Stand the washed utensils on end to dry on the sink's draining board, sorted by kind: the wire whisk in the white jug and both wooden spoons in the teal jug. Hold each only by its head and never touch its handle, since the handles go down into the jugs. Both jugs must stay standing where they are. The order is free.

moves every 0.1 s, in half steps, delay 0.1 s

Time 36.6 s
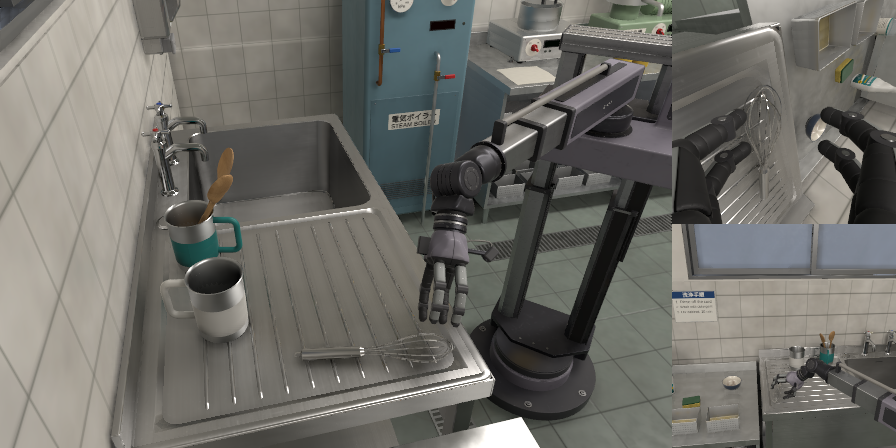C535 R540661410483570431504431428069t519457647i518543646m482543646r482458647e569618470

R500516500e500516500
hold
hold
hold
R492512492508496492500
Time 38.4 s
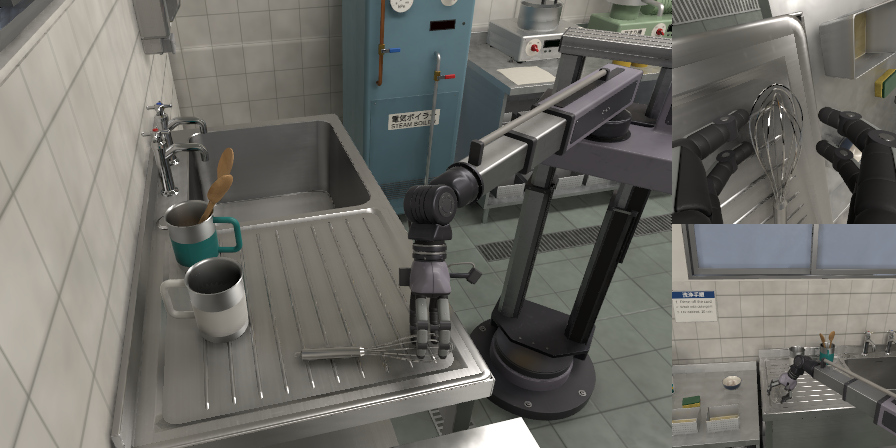C535 R536672405498585447497447415061t519462647i518539646m482539647r482461647e555619455

Rt500505500i500495500m500495500r500505500
Rt500505500i500495500m500495500r500505500
Rt500505500i500495500m500495500r500505500
Rt500505500i500495500m500495500r500505500
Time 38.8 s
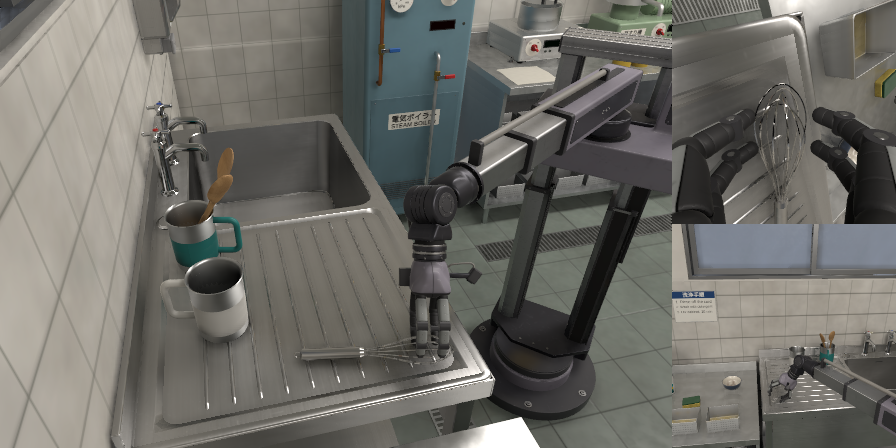C535 R536672405498585447497447415050t519468647i518533646m482534647r482466647e555619455

Rt500505500i500495500m500495500r500505500
Rt500505500i500495500m500495500r500505500
Rt500505500i500495500m500499500r500501500
Rt500505500i500501500
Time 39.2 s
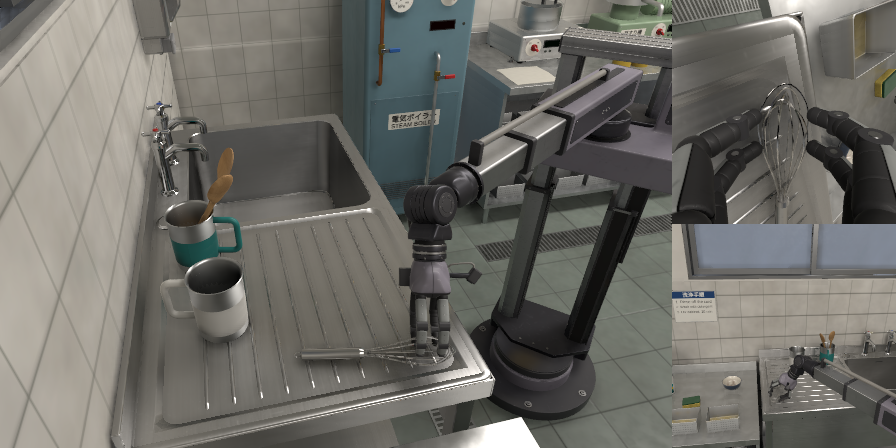C535 R536671405498585447497447415040t519473647i518529647m482530647r482469647e555619455

Rt500507498i500490498m500488497r500512497
Rt500514495i500478493m500476493r500524493
R499500498498500501500t500517493i500472490m500472490r500527491
R498490496490500502500m500473491
R499478492482500504500t500517494m500473491
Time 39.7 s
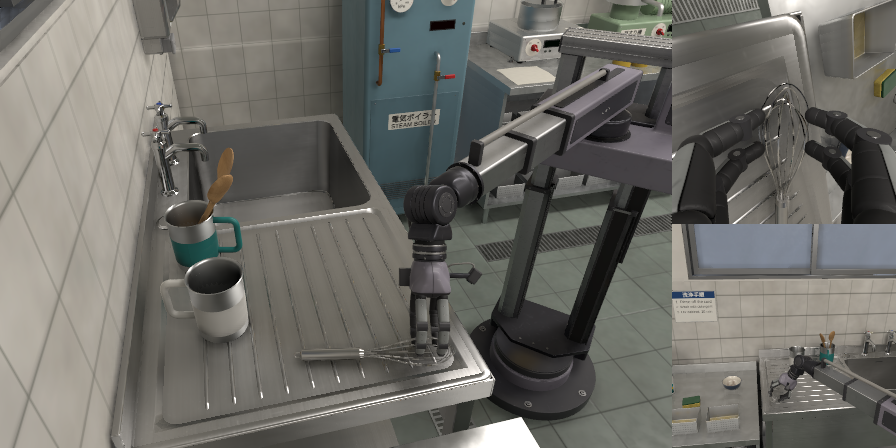C535 R535671405498584446497446416036t519475646i518528646m482528646r482472646e555620455

R498470490476500506500i500473491r500527491
R497464488473500508500t500519493i500470489m500471489r500529489
R497464488473500508500i500471489
R498466490476500506500t499519493m500473490
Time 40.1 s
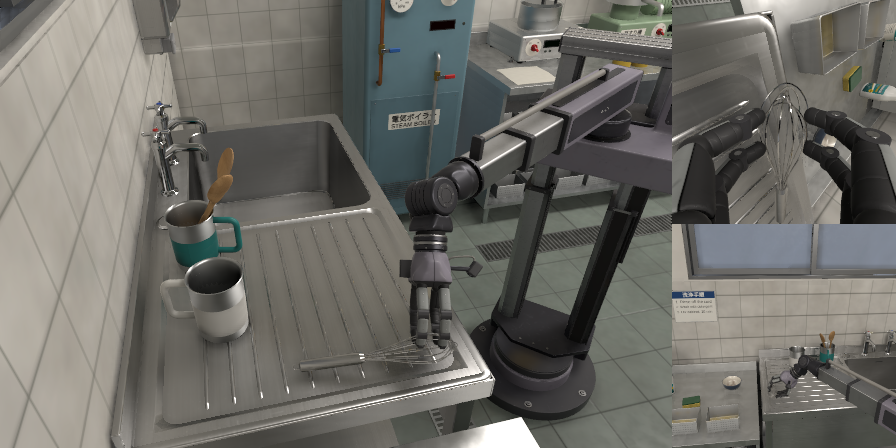C535 R535663402494571430500430428036t519475646i518527646m482526646r482473646e557619462

R499478494485500505500
hold
hold
hold
R486484508489502496500
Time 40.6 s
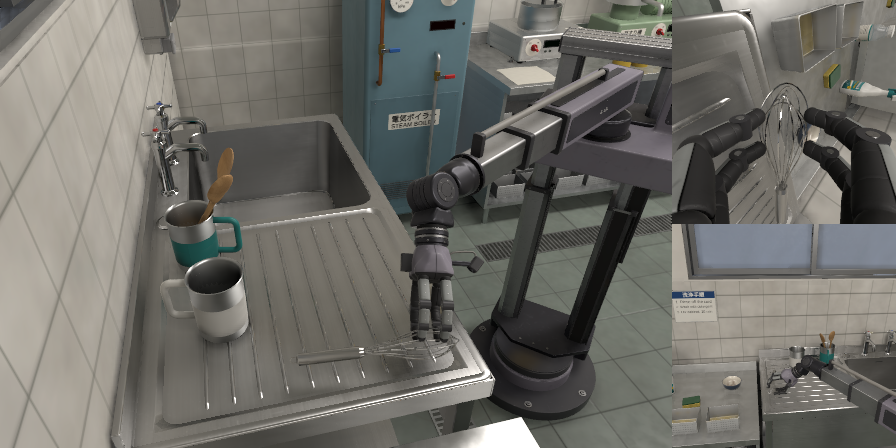C535 R535660401493567426501426433036t519475646i518527646m482526646r482473646e558619463

R472468517477504493500
R465454524470506492500
R462446528467506491500
R458442530466506489500
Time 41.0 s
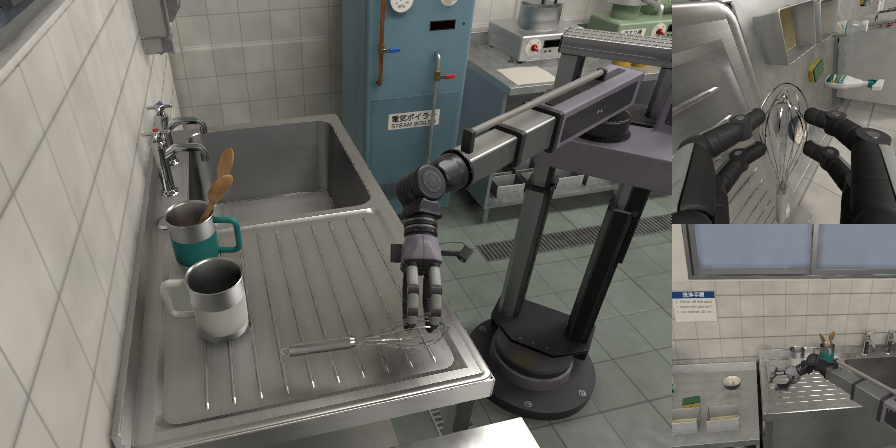C535 R530654404493556417496417444036t519475646i518527646m482526646r482473646e553620470

R455438531466508487500
R453438532466508487500
R453436532467508486500
R449436534467508486500
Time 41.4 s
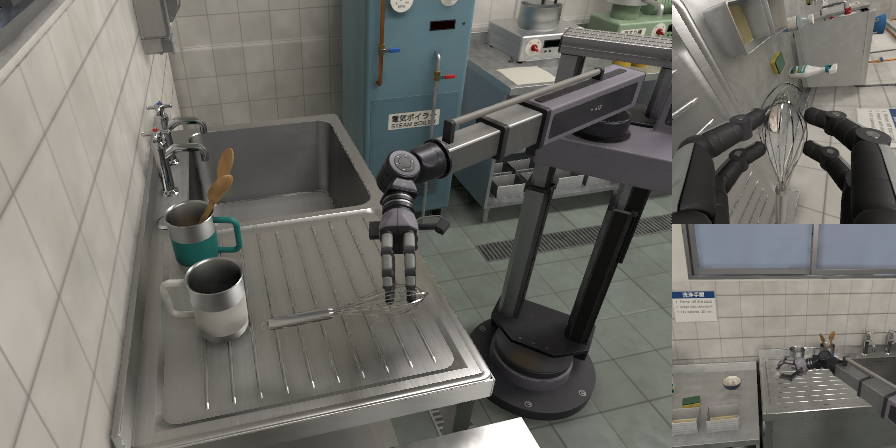C535 R520641410493535406485407467035t519476646i518527646m482526646r482473646e545620482

R450436535465508485500
R448436536466508482500
R445440538468508482500
R443442539470508481500
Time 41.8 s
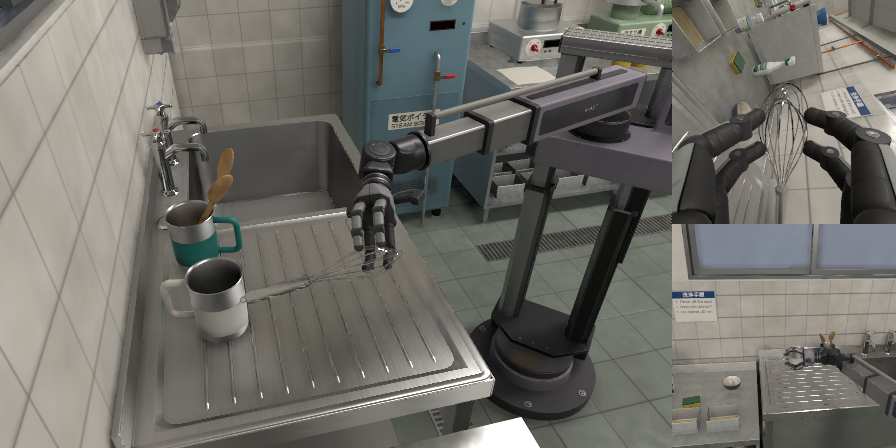C535 R508625419490510401470405494035t519476646i518527646m482526646r482473646e535619493

R443448539471508478500
R442454537474508476500
R440462533476508476500
R443470530480508474500
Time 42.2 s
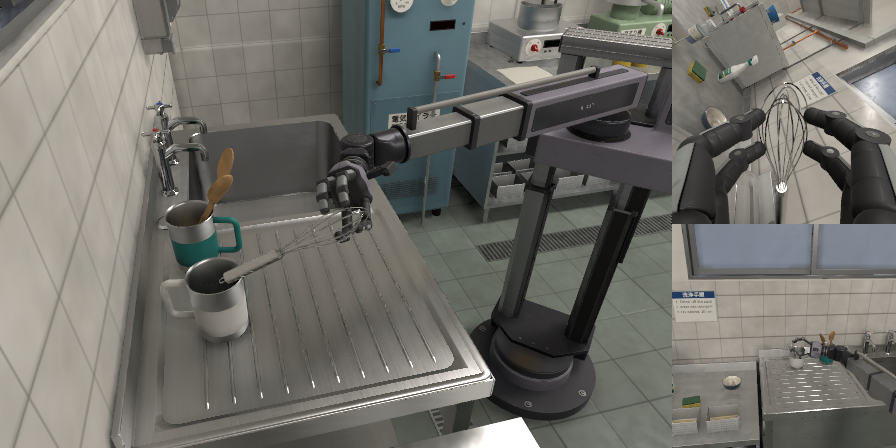C535 R496616426485494401456411512035t519476646i518527646m482526646r482473646e528619498

R442476528483506472500
R447484524485506472500
R448490521487506471500
R451494518490506472500
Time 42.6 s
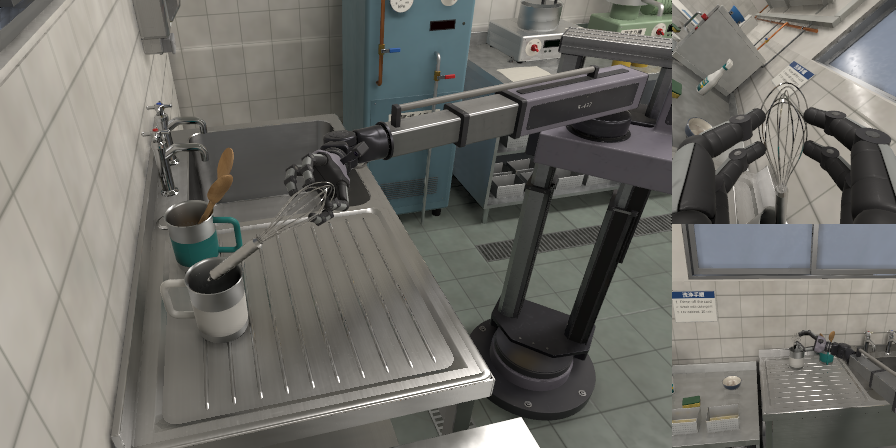C535 R483610433477485404438426526035t519476646i518526646m482526646r482473646e519619502

R454498514490506474500
R457502511492506473500
R458506508495506474500
R453514503498506475500
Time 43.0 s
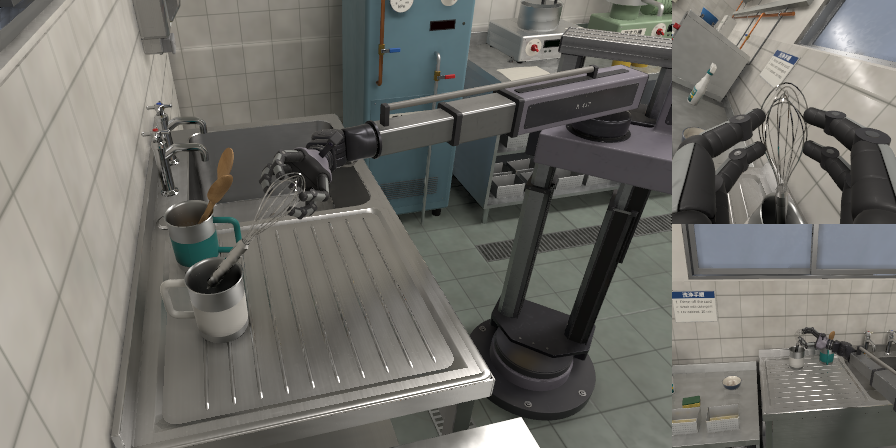C535 R472610436470485406425443533035t519476646i518526646m482526646r482473646e513619503

R453522497503506477500
R453532488509506481500
R457540482515504485500
R470544476519502489500
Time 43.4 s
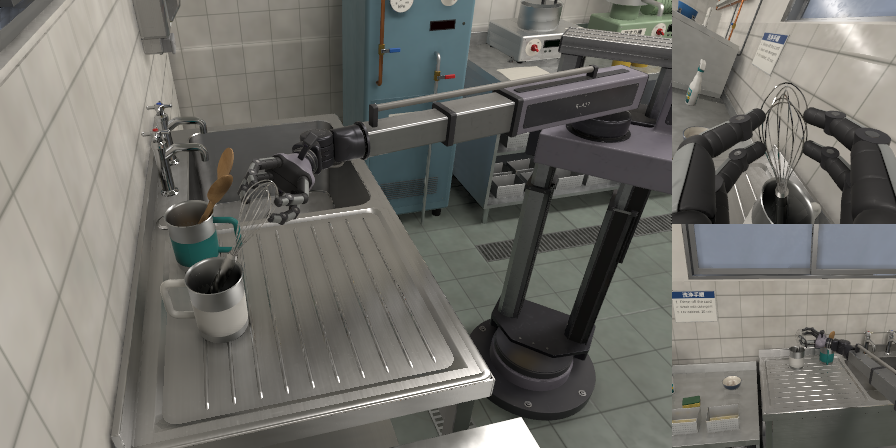C535 R462616434464494407418454534035t519476646i518526646m482526646r482473646e506619500

R482542475520500495500
R491536475519500498500
R498530481515500500500
R501518488509498500500
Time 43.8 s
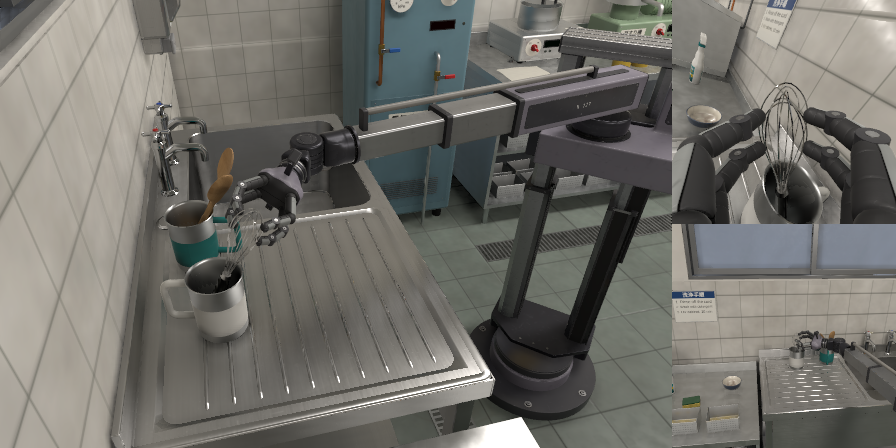C535 R459624430464507407416453529035t519476646i518526646m482526646r482473646e504619497

hold
hold
hold
Rt500510497i500485496m500486496r500515496
Rt501500500i500499500m500499500r500501500
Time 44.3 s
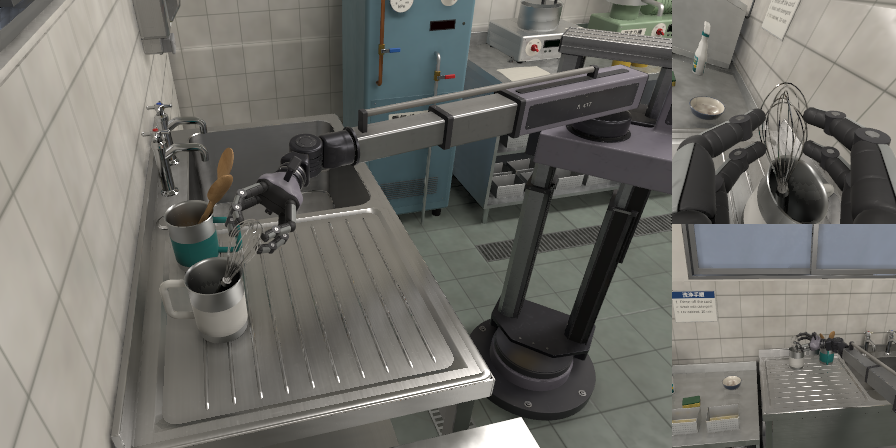C535 R459626428465511407416452526036t519475646i518527646m482527646r482473646e503619495

Rt500499500i500501500m500501500r500499500
Rt500499500i500501500m500501500r500499500
Rt499498500i500502500m500502500r500498500
Rt500498500i500502500m500502500r500498500
Rt500490500i500508500m500508500r500492500
